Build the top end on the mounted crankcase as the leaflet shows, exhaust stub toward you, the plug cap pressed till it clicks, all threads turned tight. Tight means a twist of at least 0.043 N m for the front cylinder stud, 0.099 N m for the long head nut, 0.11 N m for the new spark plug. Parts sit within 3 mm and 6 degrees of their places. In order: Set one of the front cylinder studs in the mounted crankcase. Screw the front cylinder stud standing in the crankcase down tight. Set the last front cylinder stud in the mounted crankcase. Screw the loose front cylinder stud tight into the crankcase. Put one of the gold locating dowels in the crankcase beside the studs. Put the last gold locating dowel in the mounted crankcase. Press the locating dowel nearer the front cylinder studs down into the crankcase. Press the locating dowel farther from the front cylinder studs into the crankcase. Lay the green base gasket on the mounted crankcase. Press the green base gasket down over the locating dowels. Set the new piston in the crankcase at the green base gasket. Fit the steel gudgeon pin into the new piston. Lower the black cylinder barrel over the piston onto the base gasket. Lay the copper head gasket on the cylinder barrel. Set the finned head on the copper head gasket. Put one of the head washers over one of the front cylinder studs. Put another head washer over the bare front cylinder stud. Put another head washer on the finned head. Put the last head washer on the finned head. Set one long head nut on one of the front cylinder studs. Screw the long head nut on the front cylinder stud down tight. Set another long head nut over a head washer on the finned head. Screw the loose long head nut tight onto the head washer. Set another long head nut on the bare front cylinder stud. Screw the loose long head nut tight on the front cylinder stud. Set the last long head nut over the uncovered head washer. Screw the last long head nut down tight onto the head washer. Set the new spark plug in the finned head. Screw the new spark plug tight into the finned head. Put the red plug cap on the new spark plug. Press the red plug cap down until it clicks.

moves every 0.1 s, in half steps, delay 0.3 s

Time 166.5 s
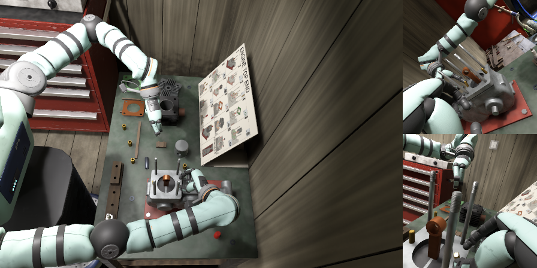C558 R513708336443581513504486599008t513525605i513554606m505536562e469675288 L488702378508598481461521590012t514478590i515443591m505463562e426673459

hold
hold
R506478476501504494500 L493480475508522497500t499503500i499497500
R521456457500510485500 L490462452515546496500t499509500i499492500
R523436436501516478500 L490452437518560495500t498514502i498487502
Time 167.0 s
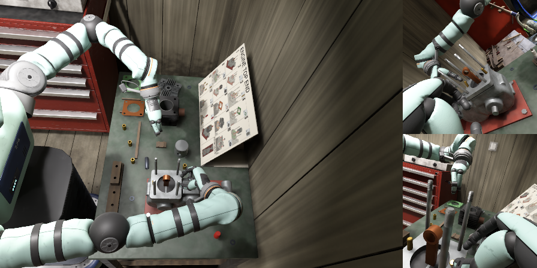C558 R513706337443581513504486599008t513525605i513554606m505536562e469674289 L488702377508598481461521590012t514478590i515443591m505463562e426673459

R515420424502518475500 L490450432518564495500t499517508i499483509
R494414423501520472500 L488448432520566494500t499516512i499483514
R474418430500518474500 L486446433518566493500t501511511
R459430443501514478500 L483442427517564492500t501507507
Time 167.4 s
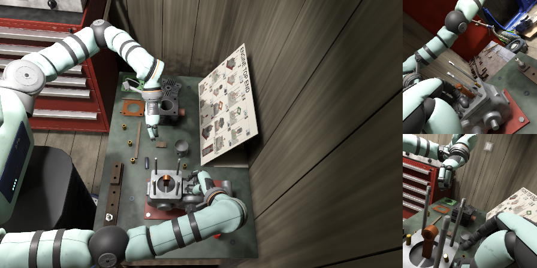C558 R518695327455588518511486598008t513525605i513554606m505536562e470678272 L486694368506599488495512599027t513488592i513433593m505463562e443671448

R453442453499514482500 L484440426515560491500t500503503
R440452443498516480500 L486446433513552490500
R426460429498518475500 L486458437509544489500
R416480422498518475500 L484476430507548488500
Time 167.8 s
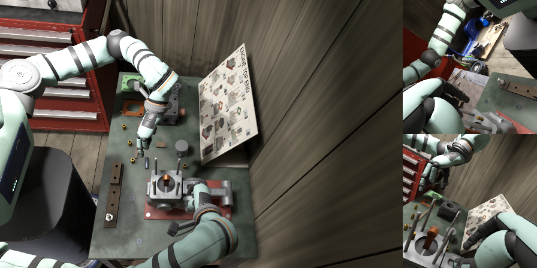C558 R514680313476595522520483596008t513525605i513554606m505536562e466682252 L484682352508600499544498590049t513502604i512418605m505463562e458662427

R415500424497516477500 L483502427508556486500
R431510438497512481500 L488550447506548487500
R452512455497510488500e456528457 L493590475502534490500
R476506481498504495500e477518482 L497608497501524492500
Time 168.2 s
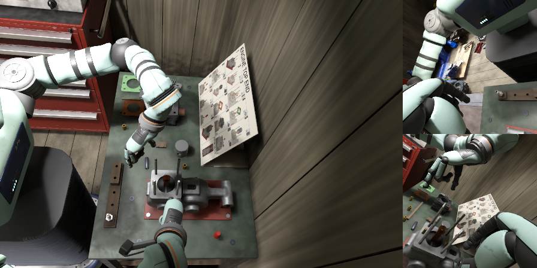C558 R498674298498598522530480593008t513525605i513554606m505536562e453688230 L481676337516599501574487566049t513503605i512419606m505463562e465655408

R494500499498500499500 L498606504501520494500
L498586504500514496500
L497562503502510496500
L496530500
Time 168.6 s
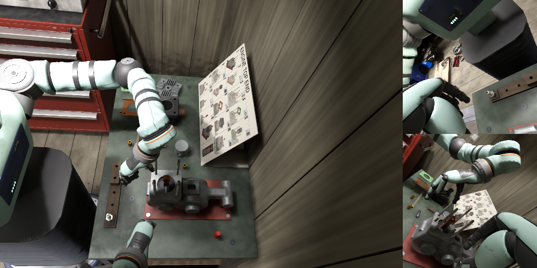C558 R490677289508598520534479592008t513525605i513554606m505536562e446691224 L481696331524597499587479545049t513503605i512419606m505463562e466670404

L496506500
hold
hold
hold
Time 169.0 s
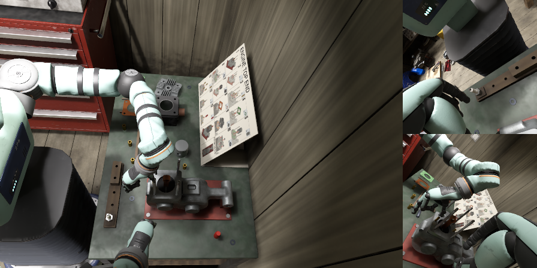C558 R490677289507598519534479592008t513525605i513554606m505536562e446691224 L481707331525597498589478539049t513503605i512419606m505463562e466677404

hold
R499496502 L498498504
R500496504 L498498506
hold
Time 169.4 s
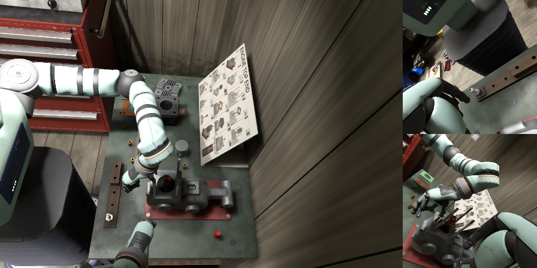C558 R490677289507598519534479592008t513525605i513554606m505536562e446691224 L481707332525597498589477539049t513503605i512419606m505463562e466677404

hold
hold
L500504500
L500510500
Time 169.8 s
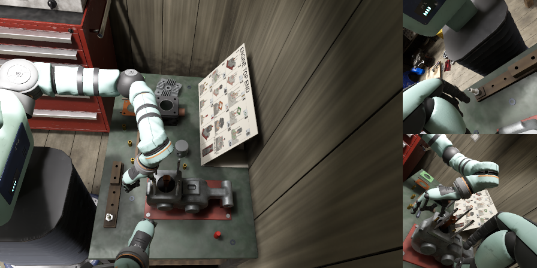C558 R490677290507598519534479592008t513525605i513554606m505536562e447691224 L481707332525597498589477539049t513503605i512419606m505463562e466677404

L497512501
L496510500
L496510500
L497510501
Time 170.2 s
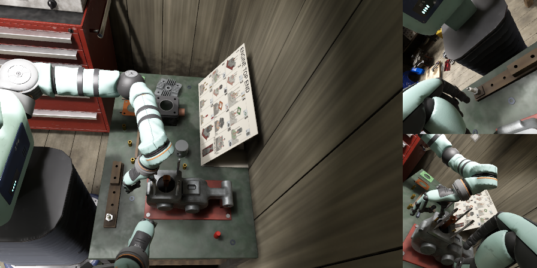C558 R490677290507598519534479592008t513525605i513554606m505536562e447691224 L481709332525597498589477539050t512504605i512419606m505463562e466678404

L497508501t502494501
hold
Lt503490502
Lt504489502
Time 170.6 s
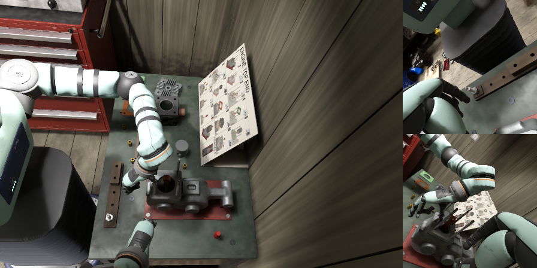C558 R490677290507598519534479592008t513525605i513554606m505536562e447691224 L480711331526596498589476539056t511509603i512419606m505463562e466679404

Lt504488502
Lt504488502
Lt504488502
Lt505488502
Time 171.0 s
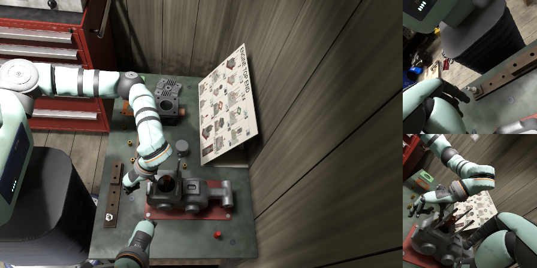C558 R490677290507598519534479592008t513525605i513554606m505536562e447691224 L481711331527596499589476539054t511507603i512419606m505463562e466679404

Lt505488502
Lt505487502
Lt505487502
Lt505487502
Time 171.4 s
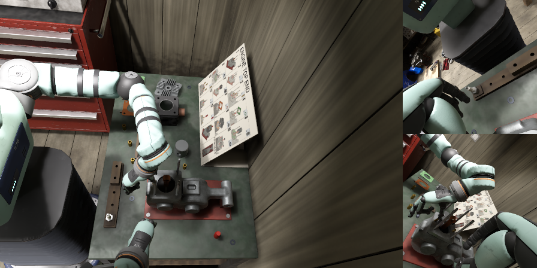C558 R490677290507598519534479592008t513525605i513554606m505536562e447691224 L481711331527596499589476539052t511506604i512419606m505463562e466679404

Lt506488502
hold
hold
L498510504t506490501
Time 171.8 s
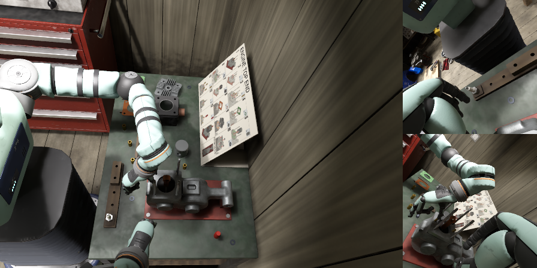C558 R490677290507598519534479592008t513525605i513554606m505536562e447691224 L480710331527596499589476539049t511502604i512419606m505463562e466679404

L498514504
L498516504t507491501
L498518506
L499522506
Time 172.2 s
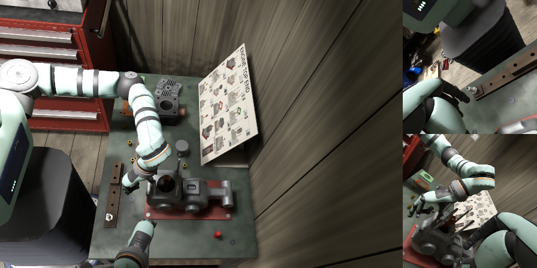C558 R490676290507598519534479592008t513525605i513554606m505536562e447691224 L480711331527596499589475539048t511502604i512419606m505463562e466679404

L500522504t508489502
L500518504
Lt509486503
hold
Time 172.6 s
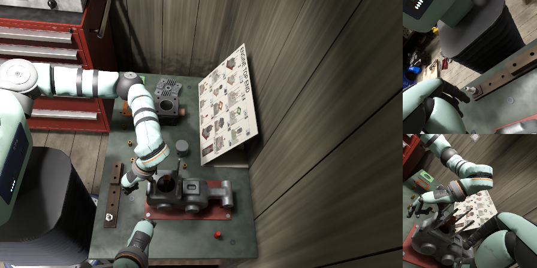C558 R490676290507598519534479592008t513525605i513554606m505536562e447691224 L480712331528596499589474539052t511506604i512419606m505463562e465680404

Lt510483503
Lt510482503
Lt510480503
Lt510479502
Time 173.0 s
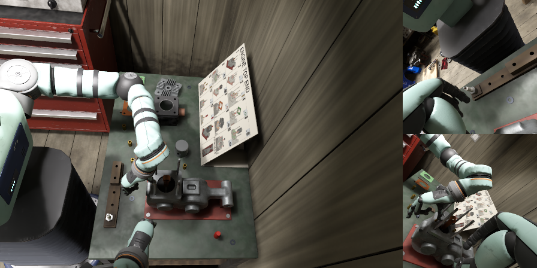C558 R490677290507598519534479592008t513525605i513554606m505536562e447691224 L480712331528596499589474539054t511508604i512419606m505463562e465680404

Lt510478502
L500516504t510478502
L498520504t510478502
L498524504t509478501
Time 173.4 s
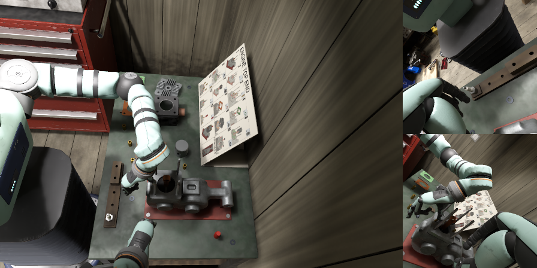C558 R490676290507598519534479592008t513525605i513554606m505536562e447691224 L480712331528596499589474539053t512507604i512419606m505463562e465680404

L498526504
L498528504t506477501
Lt506476501
Lt506475501
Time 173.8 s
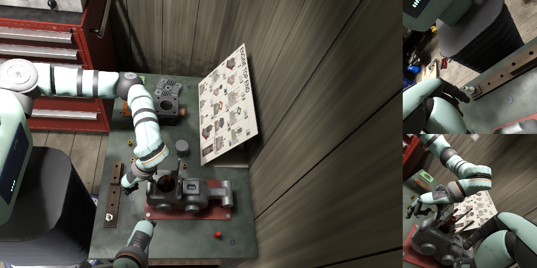C558 R490676290507598519534479592008t513525605i513554606m505536562e447691224 L480713332529596499588474539053t515506604i512419606m505463562e465681404

L501524503t506474501
L501524503t506474501
Lt506474501
Lt506473501
L501524503
L504522502t505472501
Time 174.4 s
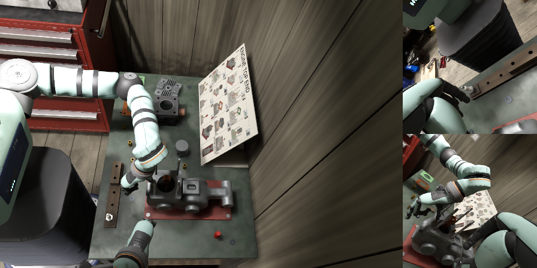C558 R490676290507598519534479592008t513525605i513554606m505536562e447691224 L480713332530595500588472539052t514506604i512419606m505463562e465681404

L504520500
L504512502t505472501
L503504503
L501498503
L499490502t503478500
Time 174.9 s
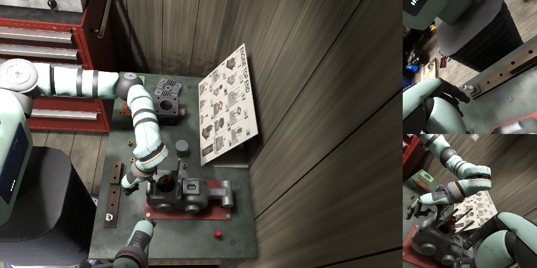C558 R490676290507598519534479592008t513525605i513554606m505536562e447691224 L480713331529596499588473539049t514503604i512419606m505463562e465680404

L497478501t503481500
L493470501t502485500
L495478502t498508500
Lt496519500
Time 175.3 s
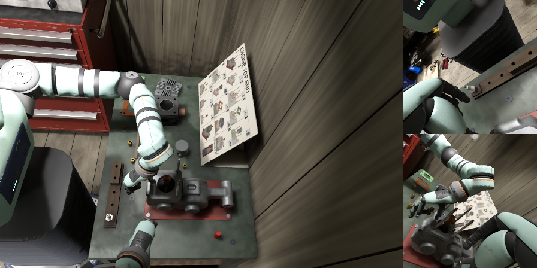C558 R491677290507598519534479592008t513525605i513554606m505536562e447691224 L481710332526596499589476539031t517485606i512419606m505463562e466678404

Lt496520499
Lt497514499
Lt499507499
hold
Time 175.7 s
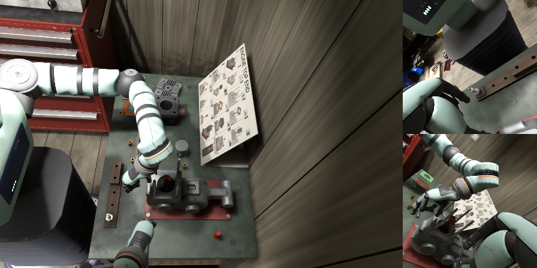C558 R490676290507598519534479592008t513525605i513554606m505536562e447691224 L481707332525597498589477539042t514496606i512419606m505463562e466676404

hold
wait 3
R521504518497512501500t500498500i500502500 L497468501499494502500
R545512532494526504500t500492500i500508500 L497434501498488504500
R565518546491538507500t500487500i500513500e539492545 L498408504498484504500
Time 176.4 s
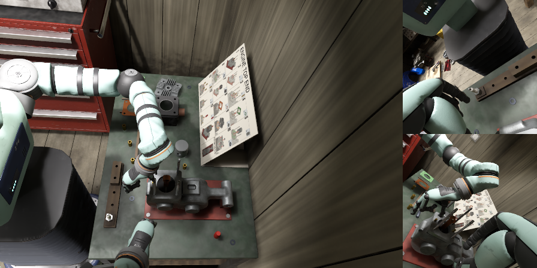C558 R490676290507598519534479592008t513525605i513554606m505536562e447691224 L481707332525597498589477539049t513503605i512419606m505463562e466676404

R581524555488546508500t500483500i500517500e548488560 L500392509498480506500
R588526558486550507500t500482500i500518500e551482568 L504394532496466509500
R590526559486552507500t500483499i500516499e550478576 L507412560493452512500
R589524562486552507500e549476584 L510446587489442515500
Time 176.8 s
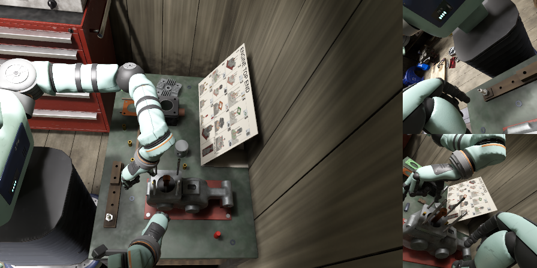C558 R502680297506599513553486583021t513516605i513563606m505536562e455688233 L481692332523597500586480548049t513503605i512419606m505463562e466663405

R586526563486552507500e543474593 L513478606488436517500
R574532567486558507500t500498500e538472599 L513494606487434514500
R558536567485562509500 L511496594484432511500
R530544565486562512500 L508500582483434510500
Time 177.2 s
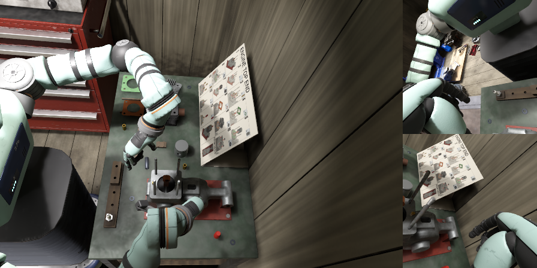C558 R522687309500600501581499558048t513498604i513581605m505536562e465682250 L483677346513599501562491578049t513503605i512419606m505463562e459658424

R502548562488562512500 L505498574482434507500
R471550557490562513500 L506498568482434507500
R449548552492558514500 L506498566482434507500
R448540539495546511500 L507498560484440506500
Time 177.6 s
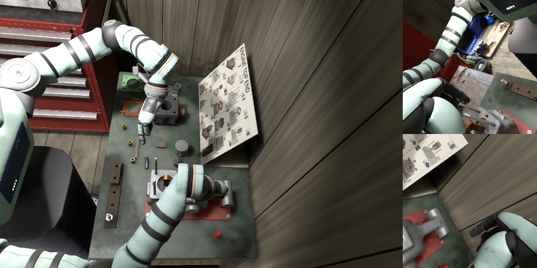C558 R532696323489599492598513516049t513497604i513581605m505536562e470677271 L486677367506600493516506599049t513503605i512419606m505463562e444661446

R455526524497532507500 L505498550487450505500
R472512510498516504500 L501498527493472501500
hold
L500498496500500500500
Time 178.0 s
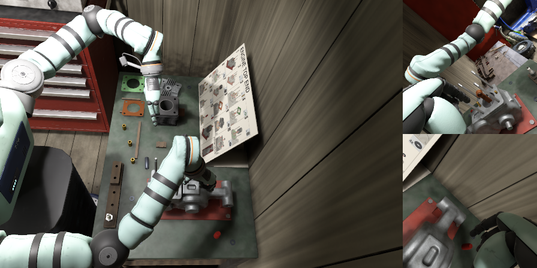C558 R523706334477597494595521477049t513497604i513581605m505536562e469678282 L487677381507598483468519593049t513503605i512419606m505463562e426660458

R499498497
L496496498500500500500
L496496498
hold
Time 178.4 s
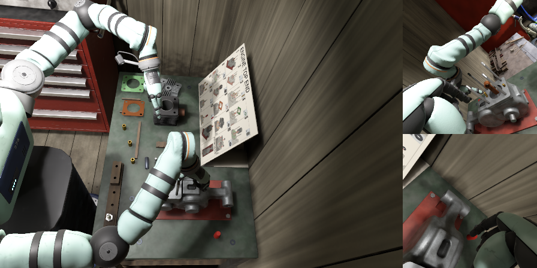C558 R521707334475597494594522473049t513497604i513582605m505536562e469678282 L488677383508598481461521590049t513503605i512419606m505463562e425659459

hold
R496498494
R497498492 L499496493
R496496494
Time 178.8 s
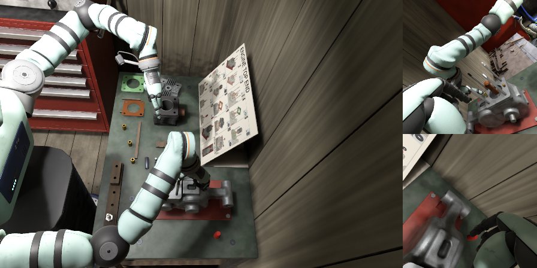C558 R521707335475597494594522473049t513497604i513582605m505536562e469678282 L487677383508598481461521590049t513503605i512419606m505463562e425659459

hold
hold
R492500488
R487502479
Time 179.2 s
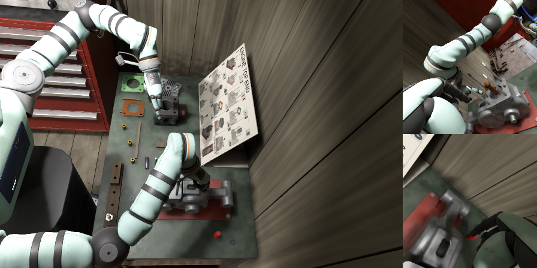C558 R520707334475597494594522473049t513497604i513581605m505536562e469678281 L488677382508598481461521590049t513503605i512419606m505463562e425659459

R485502478
R489504480
R493508491
R498508499
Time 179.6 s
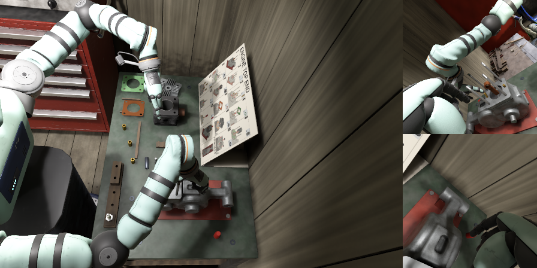C558 R519708331476597494594522473049t513497604i513581605m505536562e469679277 L488677382508598481461521590049t513503605i512419606m505463562e425659459

R498504504
R501498503
R501496503
R498494504
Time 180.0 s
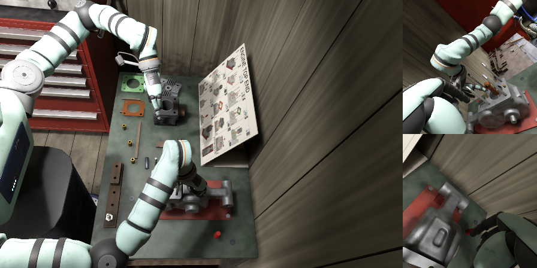C558 R518710330475597494594522473049t513497604i513582605m505536562e469680276 L488677382508598481461521590049t513503605i512419606m505463562e425659459

R498492504
R499492502
R500486504
R501482507
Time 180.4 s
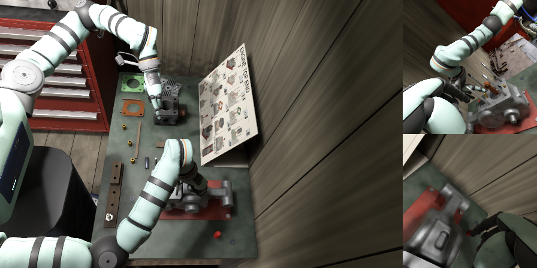C558 R519710331475597494594522473049t512497604i513582605m505536562e469680278 L488677382508598481461521590049t513503605i512419606m505463562e425659459

R500488504
hold
hold
R494498489
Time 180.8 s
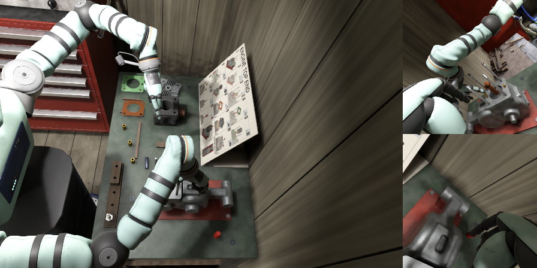C558 R520708333475597494594522473049t513497604i513581605m505536562e469678280 L488677382508598481461521590049t513503605i512419606m505463562e425659459

R489502480
R491506481
R496510489
R499508497
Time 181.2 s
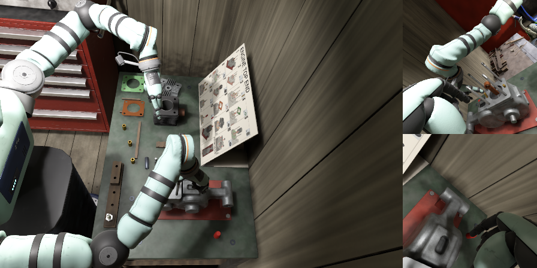C558 R519708332475597494594522473049t513497604i513582605m505536562e469679278 L488677382508598481461521590049t513503605i512419606m505463562e425659459

R499504502
R498498504
R498496504
R498496504
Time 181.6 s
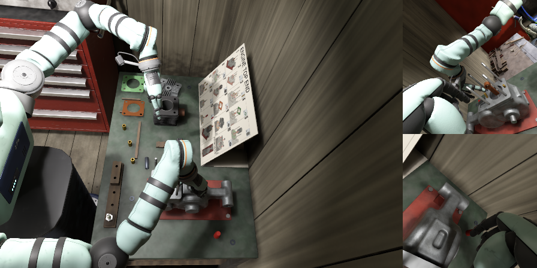C558 R519710330475597494594522473049t512497604i513582605m505536562e469680277 L488677382508598481461521590049t513503605i512419606m505463562e425659459

R498496504
R499494502
R499490502t503500500
R500486504t503500501
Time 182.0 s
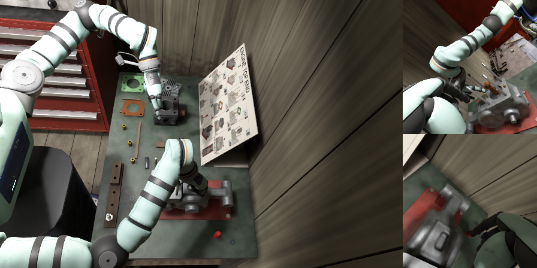C558 R519710331475597494594522473050t511497604i513582605m505536562e469680278 L488677382508598481461521590049t513503605i512419606m505463562e425659459

R501484507t503500501
R500488504t500500501
Rt499501500
hold
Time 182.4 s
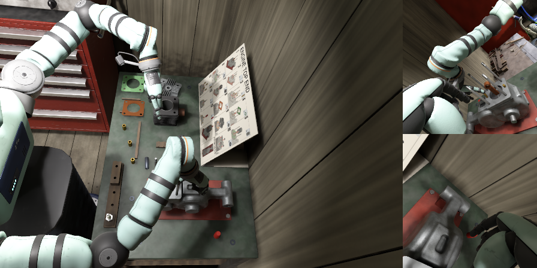C558 R520708333475597494594522473050t513497605i513582605m505536562e469678280 L488677382508598481461521590049t513503605i512419606m505463562e425659459

hold
R490498487e499512493
R485502480
R487508486
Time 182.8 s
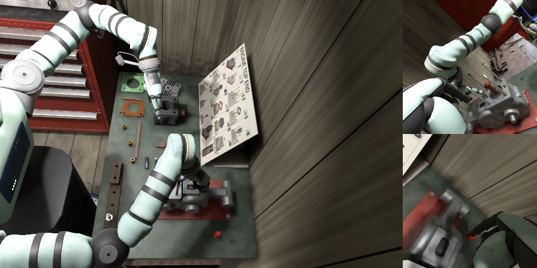C558 R520708333475597494594522473049t513498605i513582605m505536562e469678281 L488677382508598481461521590049t513503605i512419606m505463562e425659459

R494510493
R498506499
R501500503
R501494503
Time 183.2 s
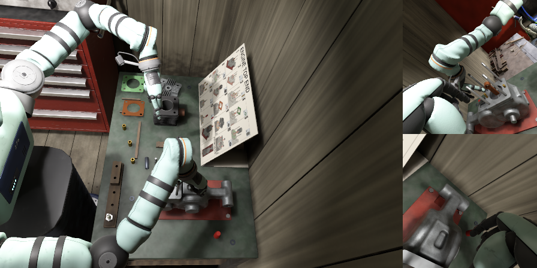C558 R519710331475597494594522473049t513497605i513582605m505536562e469680277 L488676382508598481461521590049t513503605i512419606m505463562e425659459

R499492502t501500500
R500486504
R504482506
R502486505
